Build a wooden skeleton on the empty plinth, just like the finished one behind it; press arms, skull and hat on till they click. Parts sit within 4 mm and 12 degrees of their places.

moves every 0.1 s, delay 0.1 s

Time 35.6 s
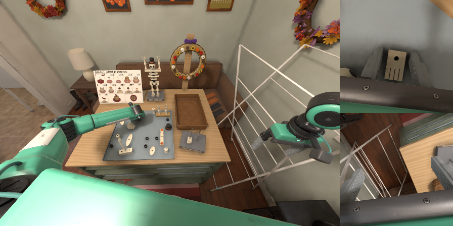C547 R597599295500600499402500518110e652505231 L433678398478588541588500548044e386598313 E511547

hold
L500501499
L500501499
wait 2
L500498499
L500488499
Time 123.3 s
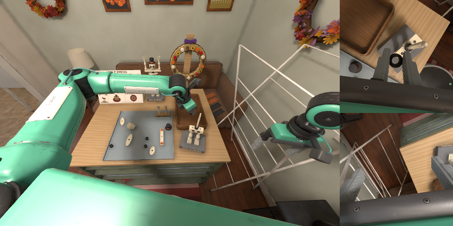C547 R597599295500600499402500518110e651505231 L532606352543588519539501408021e417556339 E511547

L506486490500503500500
L501495496
hold
L499501499500500499500
hold
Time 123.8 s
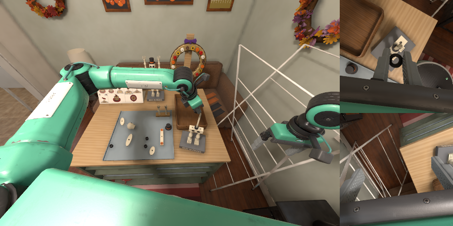C547 R597599295500600499402500518110e651505231 L536599348544589516534500406021e420552340 E511547

hold
L504501499
L510502500
L513502500
L512502500
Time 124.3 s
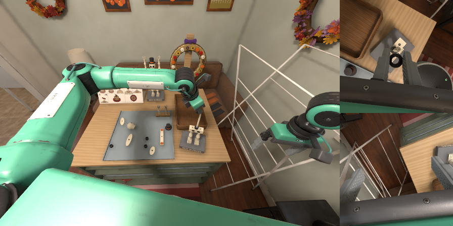C547 R597599295500600499402500518110e651505231 L539599348544588516534500406021e422553341 E511547

L508503499
L504505499
L501506499
L499508499
L499510499
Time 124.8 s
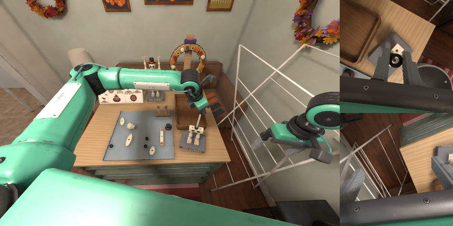C547 R597599295500600499402500518110e651505231 L543601348544588516534500406021e427554341 E511547

L499511499
L499511499
L498510499
L498506499
L499502499
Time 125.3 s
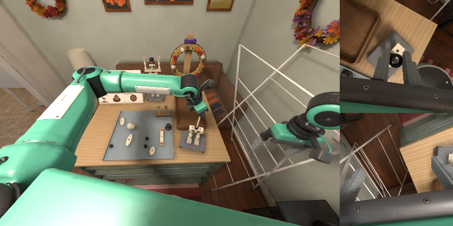C547 R597599295500600499402500518110e651505231 L543606348544588516534500406021e427557341 E511547

hold
L499501499
hold
hold
L498500499
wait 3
L498515500
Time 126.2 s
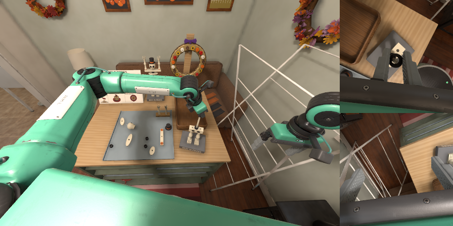C547 R597599295500600499402500518110e651505231 L543607348544588516534500406021e427557341 E511547

L498530500e501510500
Re499499501 L498539499
L499540499
L499538499
L498536499
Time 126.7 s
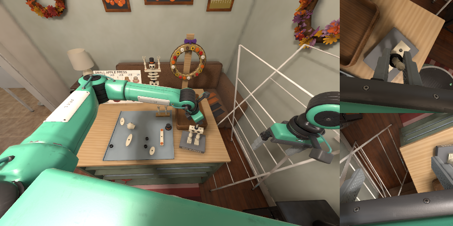C547 R597600295500600499402500518110e651505231 L543624348544588516534500406021e427564341 E511547

L499523499
L499512499
hold
hold
hold
